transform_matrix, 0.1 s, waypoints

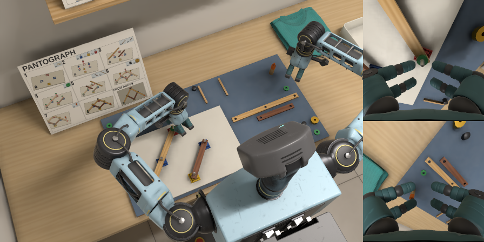R 466 -388 957, 0 0 -100, -67 74 0, 24, tips 19 -20 109, 19 20 109, -19 21 109, -19 -20 109. L 474 89 876, 1 1 -100, 94 33 1, 25, tips 19 21 109, 19 -21 109, -19 -20 109, -19 20 109. Base. Camera -139 309 2242, 41 -16 -90, -39 -92 -1
right matrix: -0.741 -0.672 0.000 0.466 -0.672 0.741 0.003 -0.388 -0.002 0.003 -1.000 0.957; gripper: 0.024; thumb: 0.019 -0.020 0.109; index: 0.019 0.020 0.109; middle: -0.019 0.021 0.109; ring: -0.019 -0.020 0.109
left matrix: -0.333 0.943 0.006 0.474 0.943 0.333 0.009 0.089 0.006 0.008 -1.000 0.876; gripper: 0.025; thumb: 0.019 0.021 0.109; index: 0.019 -0.021 0.109; middle: -0.019 -0.020 0.109; ring: -0.019 0.020 0.109
base: 0.000 0.000 0.000

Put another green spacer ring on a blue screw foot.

right matrix: -0.741 -0.672 0.000 0.466 -0.672 0.741 0.004 -0.388 -0.002 0.003 -1.000 0.957; middle: -0.019 0.020 0.109
left matrix: 0.041 0.999 0.007 0.519 0.999 -0.041 0.004 0.181 0.004 0.007 -1.000 0.923; thumb: 0.019 0.022 0.109; index: 0.019 -0.020 0.109
